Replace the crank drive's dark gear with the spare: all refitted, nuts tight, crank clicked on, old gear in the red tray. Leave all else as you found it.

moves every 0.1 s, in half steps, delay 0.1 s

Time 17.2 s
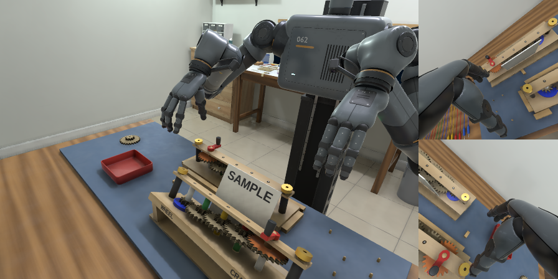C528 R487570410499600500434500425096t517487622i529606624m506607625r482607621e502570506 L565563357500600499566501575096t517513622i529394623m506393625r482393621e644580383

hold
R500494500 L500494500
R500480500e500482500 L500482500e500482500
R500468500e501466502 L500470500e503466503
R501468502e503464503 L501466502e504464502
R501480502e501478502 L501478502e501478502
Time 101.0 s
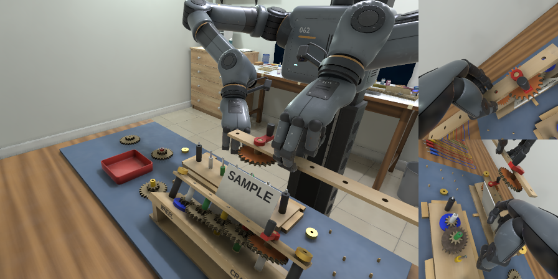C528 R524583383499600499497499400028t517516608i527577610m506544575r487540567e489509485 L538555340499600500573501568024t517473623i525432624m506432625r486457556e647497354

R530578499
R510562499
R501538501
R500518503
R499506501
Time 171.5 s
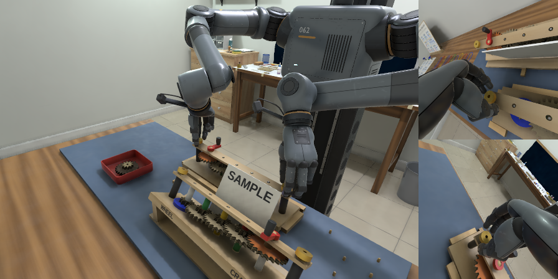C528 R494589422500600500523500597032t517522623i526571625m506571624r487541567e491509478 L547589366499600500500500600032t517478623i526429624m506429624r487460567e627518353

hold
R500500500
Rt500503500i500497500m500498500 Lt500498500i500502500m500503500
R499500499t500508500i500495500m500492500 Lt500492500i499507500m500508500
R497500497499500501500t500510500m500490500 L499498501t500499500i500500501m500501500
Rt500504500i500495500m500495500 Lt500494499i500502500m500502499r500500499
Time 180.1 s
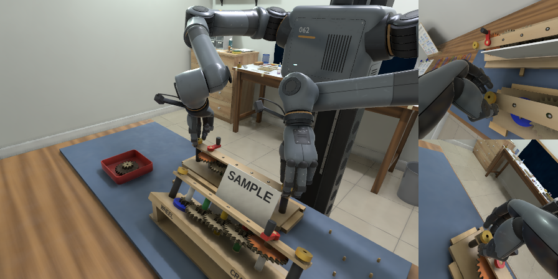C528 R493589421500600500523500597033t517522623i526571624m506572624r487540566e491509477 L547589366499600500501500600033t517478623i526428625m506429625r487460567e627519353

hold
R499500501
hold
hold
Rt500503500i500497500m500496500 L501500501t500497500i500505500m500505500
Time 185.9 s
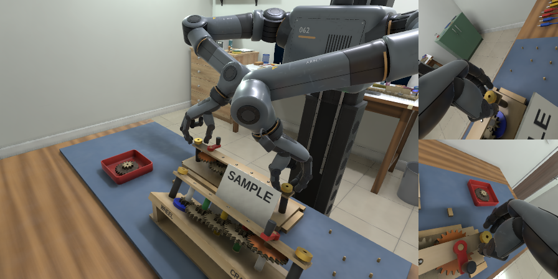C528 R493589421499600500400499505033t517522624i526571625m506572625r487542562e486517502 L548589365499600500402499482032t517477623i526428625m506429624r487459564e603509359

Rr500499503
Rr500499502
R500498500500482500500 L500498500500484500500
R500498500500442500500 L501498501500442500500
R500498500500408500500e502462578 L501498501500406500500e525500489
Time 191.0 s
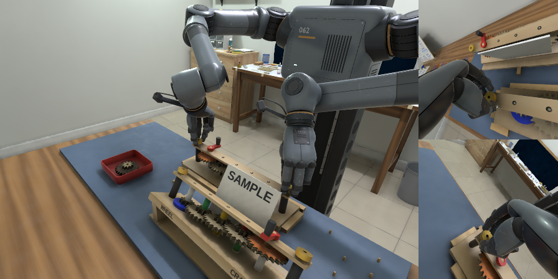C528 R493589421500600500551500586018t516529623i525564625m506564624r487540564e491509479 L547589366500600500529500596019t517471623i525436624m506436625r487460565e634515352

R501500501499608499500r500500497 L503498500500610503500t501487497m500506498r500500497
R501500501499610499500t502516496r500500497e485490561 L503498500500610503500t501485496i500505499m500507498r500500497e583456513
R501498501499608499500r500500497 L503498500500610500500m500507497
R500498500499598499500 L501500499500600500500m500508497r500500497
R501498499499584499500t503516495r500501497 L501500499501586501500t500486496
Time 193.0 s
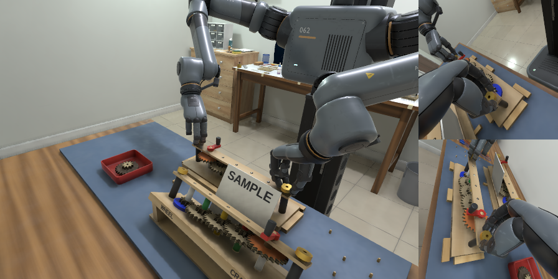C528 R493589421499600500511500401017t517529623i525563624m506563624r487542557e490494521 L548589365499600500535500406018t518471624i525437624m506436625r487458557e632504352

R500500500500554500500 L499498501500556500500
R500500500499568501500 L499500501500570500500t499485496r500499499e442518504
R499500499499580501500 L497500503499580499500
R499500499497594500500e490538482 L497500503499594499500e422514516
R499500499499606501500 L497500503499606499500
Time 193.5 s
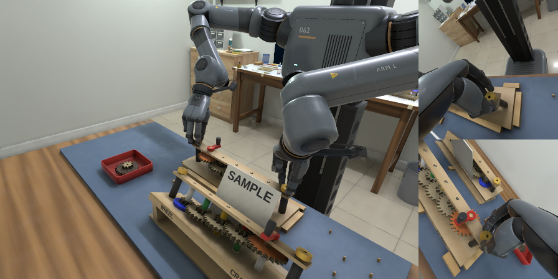C528 R493589421499600500447499415017t516529623i525563624m506563624r487542557e489506525 L548589365498600500468500405018t517471624i525437624m506437624r486457556e617508354

R497500497500610500500 L497500503499610499500e426506520
R497500497500610500500 L497500503499610499500
R497500500501610501500e491538401 L499500504499610499500
R499500501503596503500 L497500506499598499500
R500498500503554503500 L497500503499556499500
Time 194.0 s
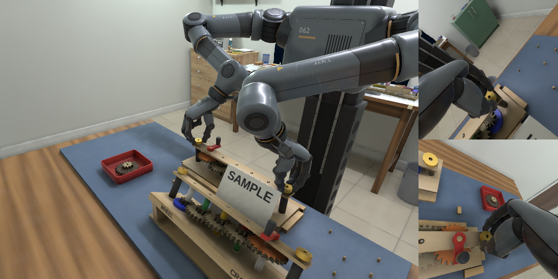C528 R493589421499600499400499498017t516529623i525563624m506562624r487542557e486516504 L548590365499600501403499474018t517470624i525436624m506436624r486457556e604509358

R500498500503518500500 L499500504499518499500
L499500504497504500500
L500500503
hold
hold
hold
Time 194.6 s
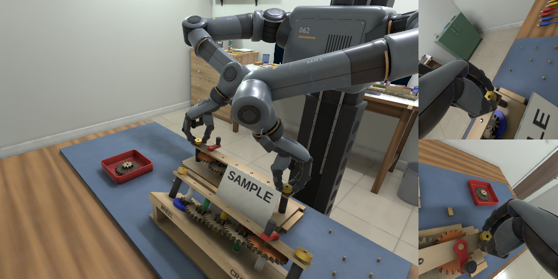C528 R493589421499600500400499506018t516528623i525563624m506563624r487542557e487517502 L548590365499600500402499482018t517470624i525436624m506436625r486457556e603509359

hold
R499498501
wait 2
Rt502511497i500496499m500496499 Lt499491498i500504499m500506498
Rt501503500i500499500m500499500 Lt500498500i500501500m500501500
Rt500499500i500501500m500501500 Lt500501500i500499500m500499500
R499498501500492500500t500499500i500501500m500501500 L500500503499490499500t500501500i500498500m500498500
R499498501500454500500t500499500i500502500m500502500e499480538 L500500503499454499500t500502500i500498500m500498500e504502496
R500498500500414500500t500498500i500503500m500503500 L500498500500414500500t500502500i500497500m500497500
R501498501500396500500t500495500i501506500m500507500r500499502e507460589 L503496500500394500500t500506500i501494500m500494500r500501503e537500483
R503500503499390499500t501496499r500499505 L503498500500392500500i501494500r500501505
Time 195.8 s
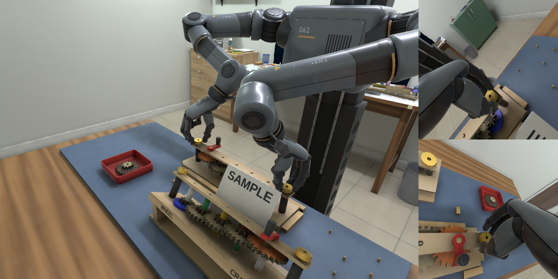C528 R493589421499600500407499464025t516524624i525566624m506566625r487542557e487511514 L547589366499600500418499442025t517474624i525432625m506432625r486457556e607509357

R503498503499388499500i500504500r500499505e519458581 L501498499500392500500i500497500m500497500r500501505e565494480
R503500503499392499500t501500500r500499506 L504498499503394500500r500501505
R503500500499404499500r500499505 L504498499503404500500i500501500r500501505
R503500500499418499500r500500504 L504500499501416501500r500501504e566480490
R500498500499428499500 L501500499501428501500r500501503
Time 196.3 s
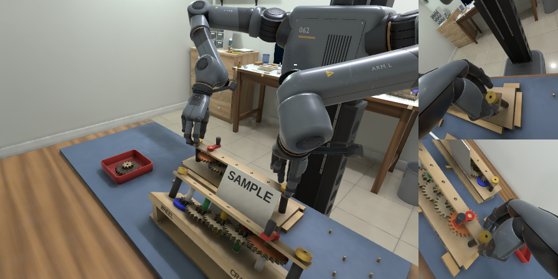C528 R493589421498600500476500403033t517521624i526571624m506571625r487540565e490501526 L548589366500600500499500400034t517478624i526428625m506428625r487459564e625507352

R499498501499440499500 L500500500500442500500
R497498503499454499500 L501500501500454500500
R496500501500460500500e501460465 L501498501501460501500
R497500500501462501500 L501500501501460501500
R503500500501460501500 L500500500500460500500e525480503
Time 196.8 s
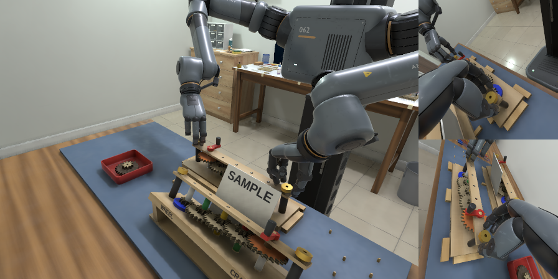C528 R493589422499600499525499403033t517522624i526571624m506571625r487540567e490491518 L548589366500600500547500412033t517478624i526428625m506428625r487460566e636503352

R501500501503448500500 L500498500499452501500
R501502501501434499500 L500500500497436500500
R503500500500428497500 L500500500500428500500
R503498500501436499500 L501500501501438501500e518462510
R501498501501450499500 L501500501499452501500
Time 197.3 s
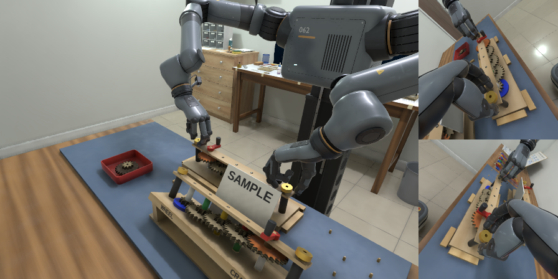C528 R493589422500600498571499430033t517522624i526571624m506571625r487540567e487500513 L548589366500600500586500449033t517478624i526428625m506428625r487460566e644494354

R501500501500458500500 L500498500499458501500
R499502501500460500500 L500498503501460501500e523508503
R500500500501460501500 L500500506503460500500
R501500499503452500500e499510456 L501502501500452500500e541558499
R500500497500438500500 L501502499500438500500
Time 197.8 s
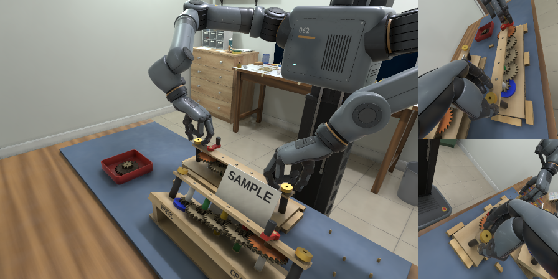C528 R493588422500600499594500465033t517522624i526571624m506571625r487540567e486505504 L548589367500600501599500486033t517478624i526428625m506428625r487460566e650498355

R500500500500428500500 L500502497499428501500
R499502501501418501500e506516432 L497498500499416501500
R497502500501404501500 L496498501499402501500
R499500499501396501500e515506422 L497500500499394501500
R499500499501392501500 L499502499500392500500
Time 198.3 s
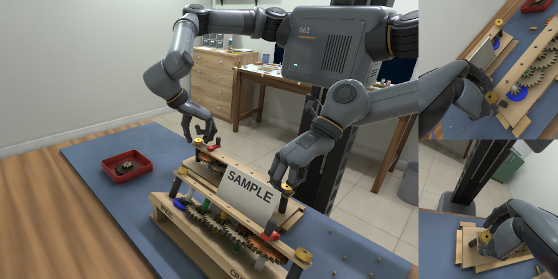C528 R493589422501600499591500541033t517522624i526571624m506571625r487540567e488509486 L548589366500600501580500560033t517478624i526428625m506428625r487460566e647511353

R499500499501392501500 L497502500500392500500e409542492
R500502500501392501500e514496460 L499502501499392499500e398532497
R500502500500416503500 L497500503497416497500
R500502500500454503500 L499500504499454496500
R501500501500482503500 L501500501500482497500
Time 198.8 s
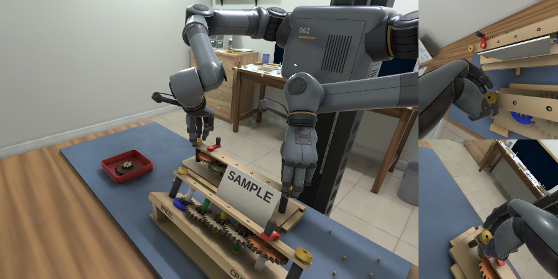C528 R493589422501600500527500596033t517522624i526571624m506571625r487540567e491508477 L547589366498600500504500600033t517478624i526428625m506428625r487460566e628520353

hold
hold
hold
hold
hold
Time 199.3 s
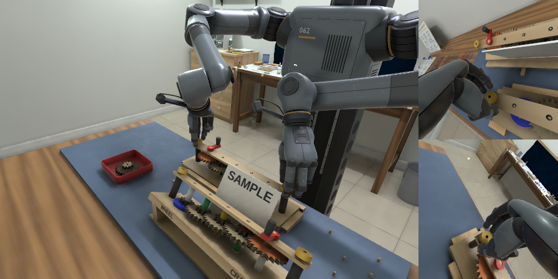C528 R493589422500600500523500597033t517522624i526571624m506571625r487540567e491508477 L547589366499600500500500600033t517478624i526428625m506428625r487460566e627520353

Rt500504500i500497500m500496500 L500500500t500495500i500503500m500504500
R500498497t500509500i499492500m500495500 L500502500t500494500i499509500m500506500
Rt500505500i499490500m500495500 Lt500494500i499510500
R500500500501502499500t500505500i500495500m500495500 L500500500t500495500i500505500m500506500
Rt500499500i500500499m500495500 L500500500500502500500t500495500i500501500m500505500
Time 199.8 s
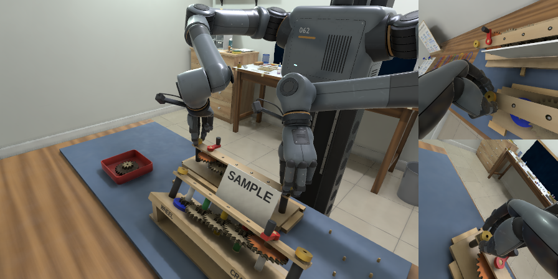C528 R493589422500600500523500597021t517528624i525564625m506566625r487540567e491508477 L547590366499600500500500600021t517473624i525436625m506434625r487460566e627520353

R500500500500508500500t500504499i500498499m500499499 L500500500500510500500t500496499i500503499m500502499
R500500500499546501500t501509497i500495499m500498498r500500498 L501500501500546500500t501490497i500506498m500503498r500500498e535476496
R500500500500586500500t501512497i499494499m500497498r500500497 L501500501500586500500t501489496i499507498m500504497r500500497
R501500501500604500500m500495498e487502535 L501498501500606500500t500489496m500505498e554478500
R501500501499610499500t502512497i499493498m500494498r500500497 L501498501500610500500t500487496i499507498r500500497e591456508
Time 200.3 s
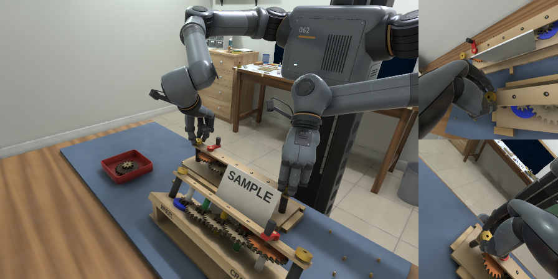C528 R493589422500600500570500572018t516529623i525564625m506565624r487540564e490509481 L547590366501600500551500586018t517471623i525437624m506436624r487460564e639514352

R503498500499610499500t502513496i499492498m500494498r500500497 L503496500503612503500t501486496m500505498r500500497
R503500500499608499500t502514496e485488572 L503496500501610501500t501485496i499507498m500506498
R501500499499594499500r500500497 L501498499501596501500r500500497
R500498500499582499500 L501498499501584501500
R501498499499572499500t501512497i499493498m500496499r500501497 L501496499501574501500e486446503
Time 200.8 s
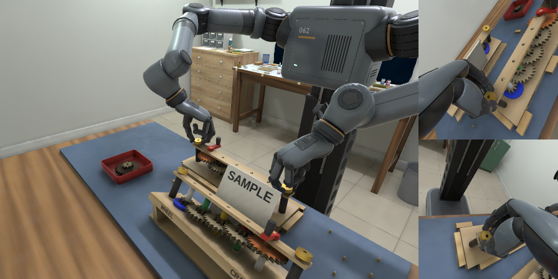C528 R493589422500600499599500486018t517529623i525564625m506564624r487541560e486506500 L548590367501600500600499510017t517470623i525437624m506436624r487460559e652503355

R501500499500558500500t501509498i500494498m500497499 L500496497501560501500r500499498
R500500497500548500500t501510497r500501498 L499496496501548501500e458440503
R500500497497542500500r500501498 L499496496499542501500e462458502
R500498497497542500500 L499498496497542500500r500499499e476488499
R500500500500544500500r500501499 L500498500499544499500t501490497i500506498m500504498e492520494
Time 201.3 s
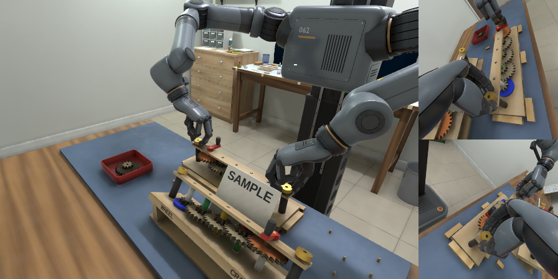C528 R493589422500600499582499443018t517529623i525563624m506564624r487542557e487502511 L548590366499600499593501464017t517470623i525437625m506436624r487459557e644492355

R500500500500554500500e507472533 L501498501500556497500t501489497m500505498r500499499e499550490
R497500500501566501500 L500500500501568499500t501487497i499507498r500499499
R497500500500570503500 L499498501503572500500t501486496i499508498m500506498
R497500500499560501500t501512497i499493498m500496498 L499496501500560500500
R497500500497546500500t501513497i499492498m500495498e510462504 L499498501500546500500
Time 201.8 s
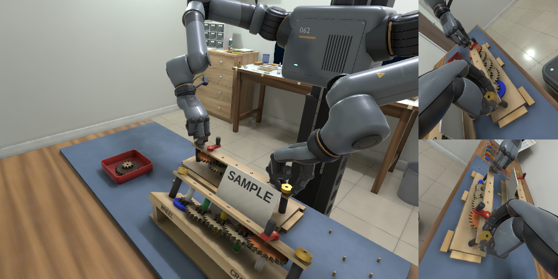C528 R493589421499600500539500408018t517529623i525564624m506564624r486543556e489493518 L548589365499600499560500420017t517471623i525437625m506436624r486457556e639503352

R497500500499538499500t500512497m500496498 L499498501501540499500
R500500500499536499500t500510498i499493499m500497499e503502517 L499498501500538497500
R500502500500536500500t500509498 L499500501499538499500
R501502501500540500500t501511497 L499500501499542499500
R500502500500556500500t502513497i500494498m500496499 L499498501499556499500
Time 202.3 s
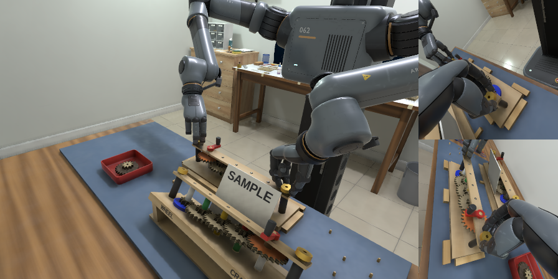C528 R494589422499600500504500400018t516528623i525563625m506564624r486543556e490495523 L548590365499600500527500404017t518471623i525437625m506437624r486457556e631508352

R496500499499570501500t502515496i499493497 L499498501499568499500
R496500499499580501500m500495498 L499498501499580499500e434512507
R497500497499594501500e490540479 L499498501499594499500
R497500497499604501500 L499500501499606499500e421504520
R496500499499608501500 L496500501499610499500e425496521
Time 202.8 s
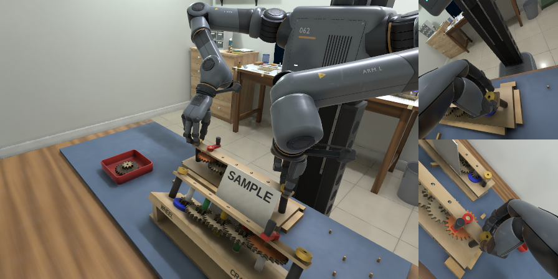C528 R493589421499600500431499428018t516529623i525563624m506563624r486543556e488508522 L548590365498600500450499413017t518471623i525437625m506437624r486457556e614511355

R497500500499610501500 L496498501499610499500
R497500500501612501500 L497500503497610500500e455494517
R497500500501596501500 L497500503496598499500t499486496
R499500501501554501500e501518448 L497498503497558497500
R499500501501518501500t503516495
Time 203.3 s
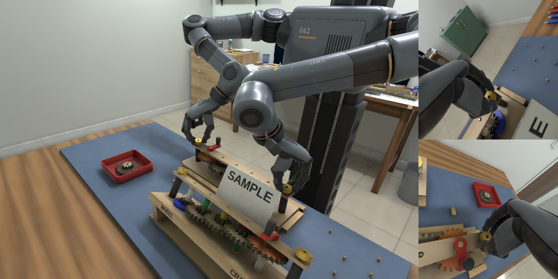C528 R493589421499600499400499504018t516529623i525563624m506564624r486543556e486517503 L547590365499600501402499481017t518471623i525437625m506437624r486457556e603510359

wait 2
Rt502510498i500495499m500497499 Lt499491497i500506498m500504498
Rt500502500i500499500m500499500 Lt500498500i500501500m500501500
Rt500499500i500501500m500501500 Lt500501500i500499500m500499500
R499500501501492499500t500499500i500501500m500502500 L500498503499492501500t500502500i500499500m500499500
R499500501501458499500t500499500i500502500m500502500 L500498503499458501500t500502500i500498500m500498500
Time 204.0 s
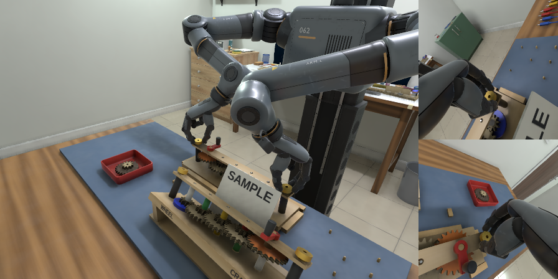C528 R493589421498600499400498505021t516527624i525564624m506564624r486543556e486517502 L547590365499600501402499482020t518472624i525435625m506435625r486457556e603510359

R500498500500420500500t500498500i500503500m500503500e500468568 L501498501499420499500t500502500i500498500m500497500e518502490
R500498503500402500500t500496500i501506500m500505500r500499503 L503498500500402500500t500506500i501494499m500494500r500501502
R501498504500398500500t500496499m500505500r500498506 L501498499500398500500r500502506
R504500501500396500500t500497499i500504500r500497507e516464575 L504500499501398499500t499503500r500502508e557500480
R504498499499398499500t501499500i500502500r500499506 L504498499501400499500i500499500r500502506
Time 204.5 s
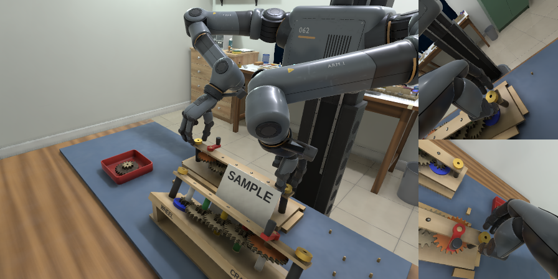C528 R493589421498600500425498434031t516522623i526570624m506570624r487541560e488508522 L547589366499600499443499418032t518478624i526429624m506429625r487459560e613510355

R503498500500402497500r500500504 L503500497500402500500r500500504
R500500503500406497500i500501500r500500503 L503500497500408500500r500500503
R499498501499424499500t500501500e504454493 L504500499501426501500e561478493
R500498500497446500500 L503498500501446501500
R500498500499460499500 L500500500500460500500
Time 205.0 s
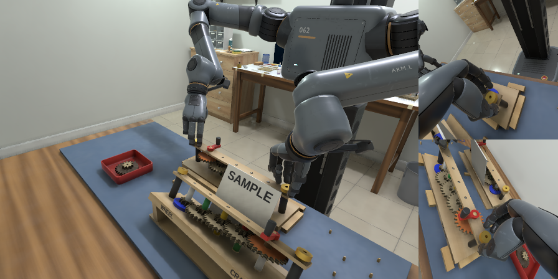C528 R493589421498600500496499400033t517522624i526571624m506571624r487540566e490497524 L548589366499600499520500402033t517478624i526428624m506429625r487460566e630506352

R499500501500464497500 L500502503500464500500
R496498501500464500500e501460465 L501500501500462500500
R497498500501460501500e497488477 L501500499500460500500
R500500500501456501500e491526492 L500500500501456501500
R504502501501452499500 L501500501501454501500
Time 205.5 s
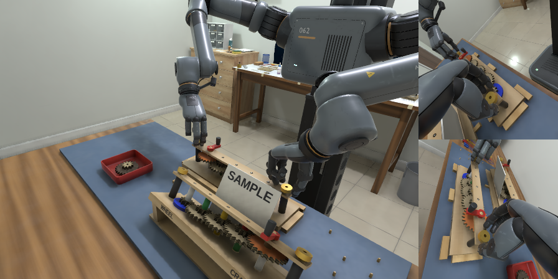C528 R493589421499600499532499405033t517522623i526572624m506571624r487540566e490493518 L548589366500600500554500416033t517478624i526428624m506429625r487460567e638503352

R503500503501450499500e490544493 L500498503500454500500
R503498500500452500500 L500500500497454500500
R500500500500454500500 L501500499499454501500e521470507
R500500500500454500500 L501500501500454500500
R500500500500454500500 L500500500500454500500e506462508
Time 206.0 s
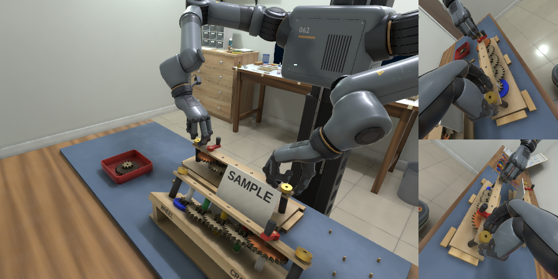C528 R493589422499600499570499428033t517522623i526572624m506571624r487540566e487502514 L548589366500600499585500447033t517478624i526428624m506429625r487460567e644496354

R500500500501454499500 L500500500500454500500
R500500500501456499500 L500498500500456500500
R500500500500458500500 L500500503501458501500
R500500500501460501500e499504465 L501502504501460501500
R500500500501460501500 L501500501499460501500
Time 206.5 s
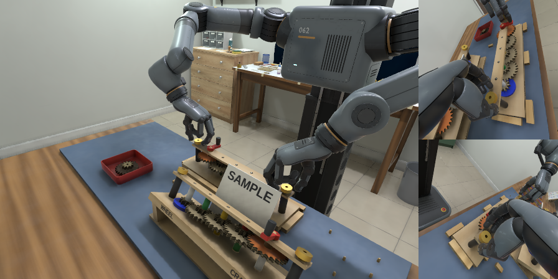C528 R493589422500600498593499463033t517522623i526572624m506571624r487540566e486506506 L548589366500600500599500485033t517478624i526428624m506429625r487460567e649496355

R499500499500456500500 L499500499499454501500
R499502501500436500500 L499500499500436500500
R500500500501416501500e507514431 L497500500500416500500e494536494
R501500499501406501500 L497500500500404503500
R499500499501400501500e515502425 L497500500499400501500
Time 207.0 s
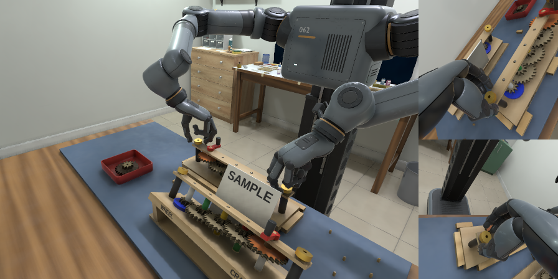C528 R493589422500600499597500522033t517522623i526572624m506571624r487540566e487510491 L548589366500600500590499544033t517478624i526428624m506429625r487460567e649507354

R499500499501400501500e517492429 L497500500500398500500
R499500499501400501500 L497500500500398500500
R499500501501398501500 L499502501499398499500e409536497
R500500500500404503500e510490470 L500502503500404497500
R500500500500432503500 L500500503499432496500
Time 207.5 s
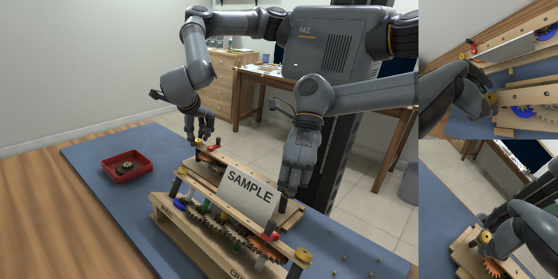C528 R493589422501600500539500592033t517522623i526572624m506571624r487540566e491509478 L547590366498600501517499599033t517478624i526428624m506429625r487460567e629516352

R500500500501466501500 L500500503499466496500
R500500500500488500500
L500500500
L500500500500500500500
hold
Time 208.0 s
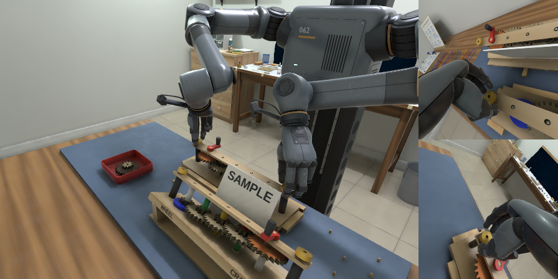C528 R493589422501600500516500599033t517522623i526572624m506571624r487540566e491508477 L547590366499600500493500600033t517478624i526428624m506429625r487460567e625518353

hold
R501502499t500502500i500498500m500499500 Lt500498500i500501500m500502500
R503502500500500503500t500508500i499493500m500493500 Lt500492500i499507500m500508500
Rt500503500i500497500m500498500 L501498499i499510500m500505500
Rt500505499i500498499m500498499 Lt500495500i500504500m500505500
Rt501510498i500496499m500496499r500500497 L500500500500502500500t500499500i500505500m500505500
R500500500500508500500t501515496i499493498m500493498 L499500501500510500500t500495499i500502499m500503499
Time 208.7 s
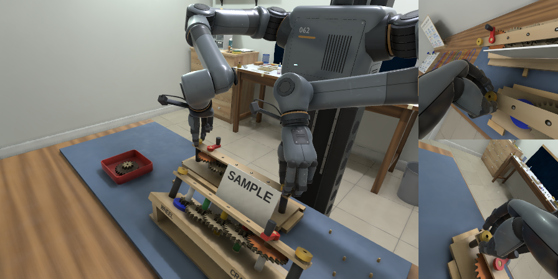C528 R493589421499600500516500599023t517527623i525567624m506567624r487540566e491508477 L547589366499600500493499600021t517472624i525435625m506435625r487460567e625518353

R500500500499540499500r500500497 L500500500500546500500t501489497i500505499m500504498r500500497
R500500503499576499500t501513496i500494499m500494498r500500497 L501500501500584500500e568468494
R501498501500592500500r500500497 L501498501500604500500t501489497i500504499m500504498r500500497
R501500501500594500500t503513497r500500497e487500533 L501498501500608500500t501488496i500505498m500505498r500500497
R501500501499594499500r500500497 L503498500501608501500t501487496i500506498m500506498r500500497
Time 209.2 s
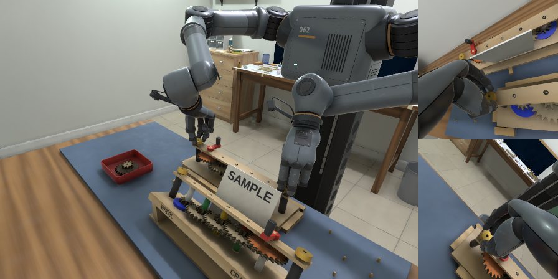C528 R493589421499600500566500575018t516530623i525565624m506565623r487540561e490509482 L547590366501600500554499584018t517470623i525436625m506436624r487460563e642511352

R501498501499592499500 L503498500501608501500t501486496r500500497e568460514
R501500501499588499500e487492558 L501498499500602503500r500500497
R503500500499582499500r500501498 L501498499501594501500m500507497
R503498500499566499500 L500496500501576501500r500499497
R501500499499548499500 L500496497501554501500e484456501
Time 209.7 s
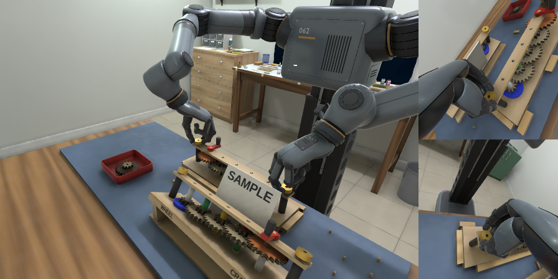C528 R493589422500600500600500503018t517530623i525565624m506564623r487541558e487508497 L548590366501600500600499507018t517470623i525436624m506436624r487460559e651500355

R501500499500536500500m500496499r500502499 L500498497501540501500
R501500499500532500500 L500498500500536500500m500506498r500499499e463450503
R501500499500530500500 L500496497500536500500e459452504
R501500499499532499500 L500496497497538500500t501488497r500499499
R501500499500538500500e501484530 L499498499497542500500t501486496e492516494
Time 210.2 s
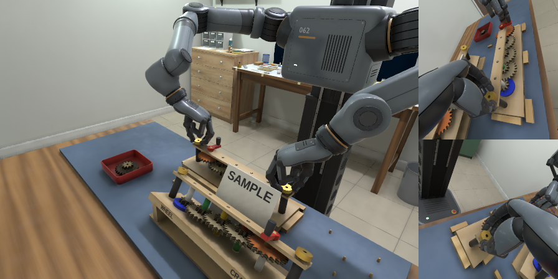C528 R493589422500600500595500469018t517530623i525565624m506564624r486543556e486506505 L548590366499600500595501470018t517470623i525436624m506436624r487458557e643489355

R501500499499542501500 L500498500499550499500e503550489
R503500497499546501500 L501498499501556499500
R501500499500550500500 L500498500501558499500
R500500500500562500500e509468537 L499498501501572499500
R499502501499576501500 L499498501501588499500
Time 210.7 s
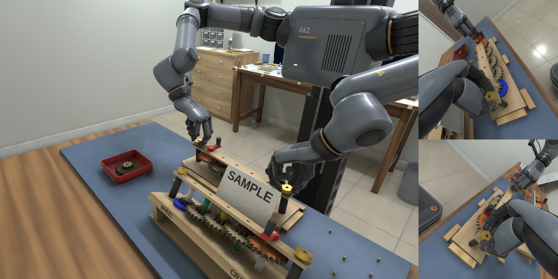C528 R493589422500600500573500431018t517530623i525565624m506563624r486543556e488500514 L548590365499600499569500428018t517470623i525436624m506436624r486457556e639501353

R499500499499562501500 L499498501501572499500
R499500499499534499500 L497498503501540499500
R500500500499514499500 L497498503500516500500
L499498501500506500500
hold
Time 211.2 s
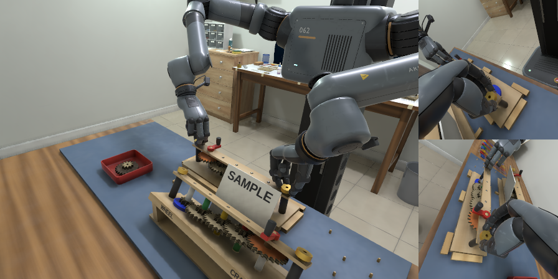C528 R493589422500600499542499409018t517530623i525564624m506564624r486543556e489495518 L548590365499600500532500405018t518471623i525436624m506437624r486457556e632506352

hold
hold
hold
R499500499500514500500t502517494i499493498m500495498 L499498501499512499500t500482494i499508498m500506497r500500501
R499500499501530501500t503526490i499488496m500490496 L499498501499526499500t501473489i499512496m500511495
